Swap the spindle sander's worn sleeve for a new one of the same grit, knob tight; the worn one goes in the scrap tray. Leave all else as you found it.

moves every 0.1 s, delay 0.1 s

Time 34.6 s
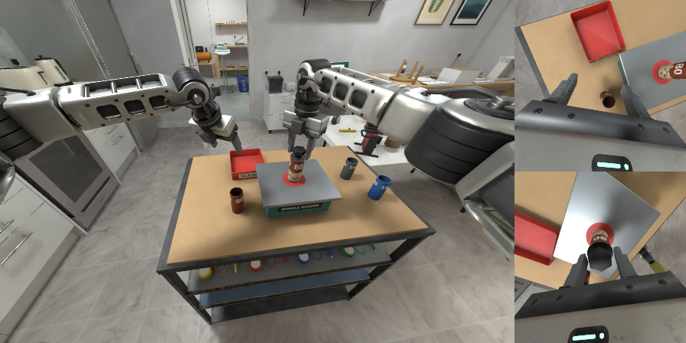C540 R531575360500600500553500415048e560525294 L475572365518590540591500459079e405526304 E511540

R500499500500553500500
R500499500500553500500
R500500500500553500500
R500501500500541500500
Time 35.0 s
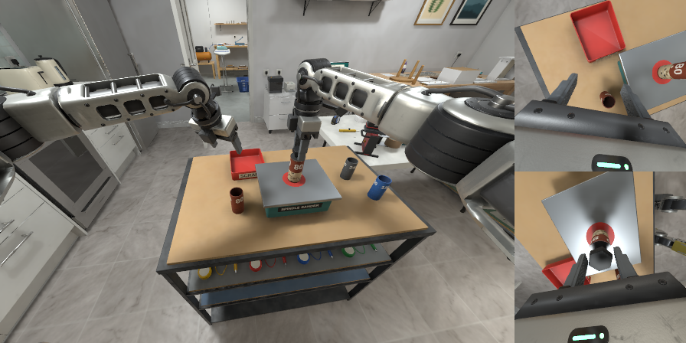C540 R531575360500600500485500401048e560525294 L475572365518590540591500459079e405526304 E511540

R501500500500519500500
hold
R500500500
R500500500500500500460
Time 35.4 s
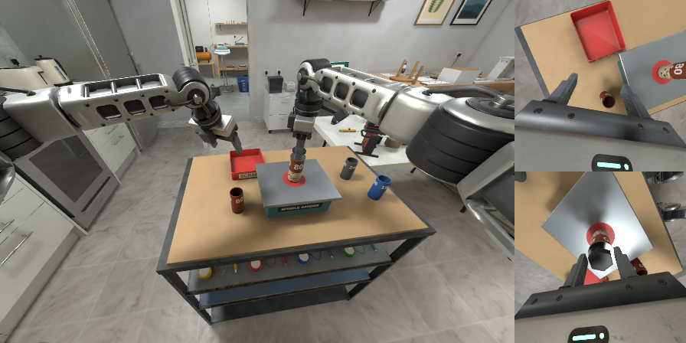C540 R531575360500600500469500405048e560525294 L475572365518590540591500459079e405526304 E511540

R500500500500500500460
R500500500500500500460
R500500500500500500490
R500500500500488500490
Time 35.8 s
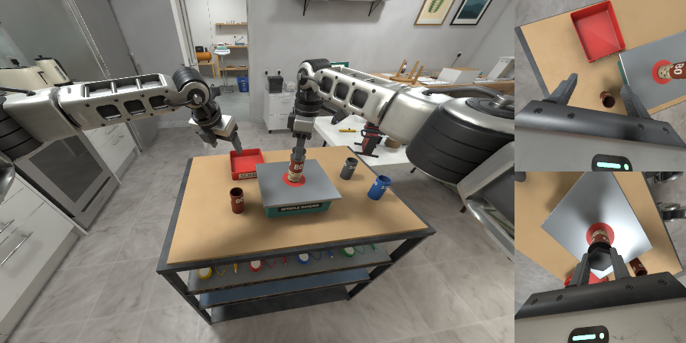C540 R531575360500600500471500404035e560525294 L475572365518590540591500459079e405526304 E511540

R500500500500467500490
R500500500500452500500
R500499500500447500500
R500499500500447500500
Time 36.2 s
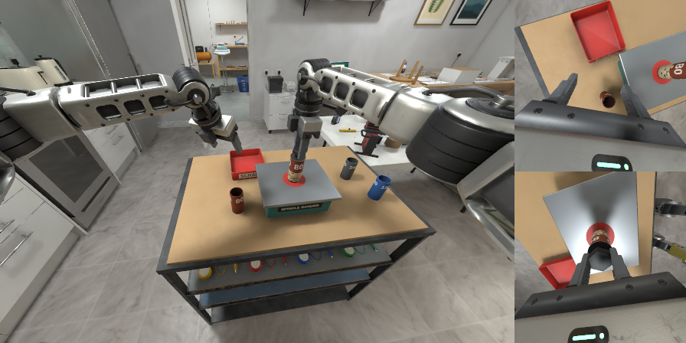C540 R531575360500600500531500405035e560525294 L475572365518590540591500459079e405526304 E511540

R500499500500447500500
R500499500500447500500
R500499500500447500500
R500499499500447500500
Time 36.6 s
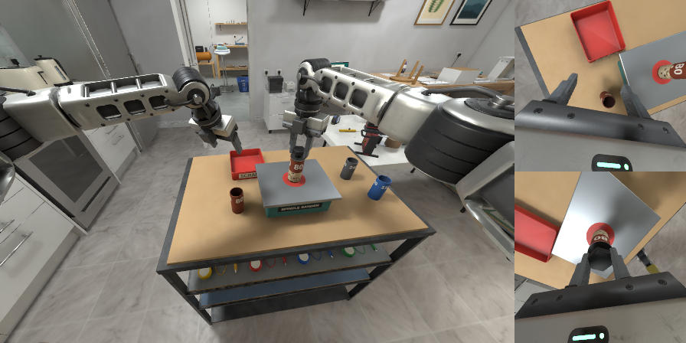C540 R531575360500600500590500457035e560525294 L475572365518590540591500459079e405526304 E511540

R500499499500448500500
R501498499500448500500
R501498499500447500500
R501498499500447500500
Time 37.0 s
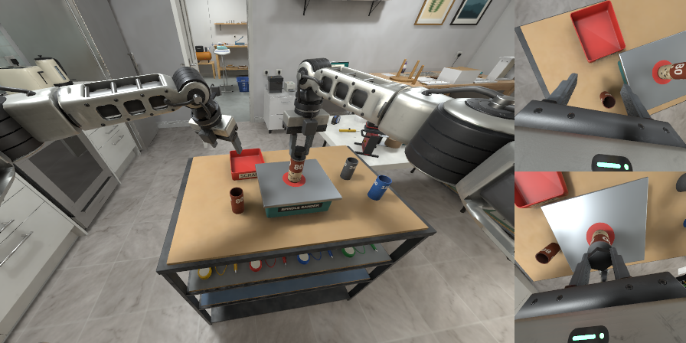C540 R531575360500600500594500534035e560525294 L475572365518590540591500459079e405526304 E511540

R501498499500447500500
R501498500500447500500
R501498500500447500500
R501498500500447500500
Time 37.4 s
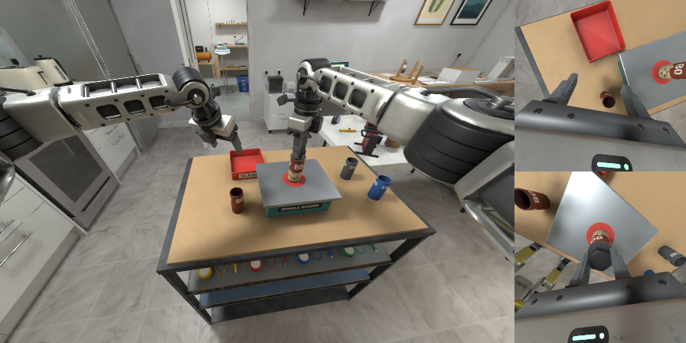C540 R531575360500600500540500592035e559525294 L475572364518590540591500459079e405526304 E511540

R502497500500447500500
R502497500500448500500
R502497500500448500500
R502497500500447500500
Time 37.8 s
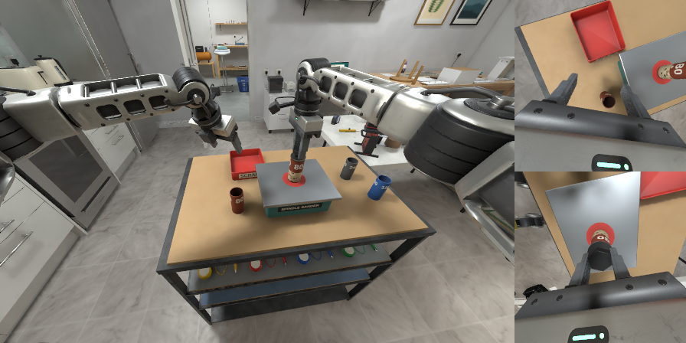C540 R531575360500600500462500592035e560525294 L475572365518590540591500459079e405526304 E511540

R502497500500447500500
R501497501500448500500
R501496501500448500500
R501496501500447500500
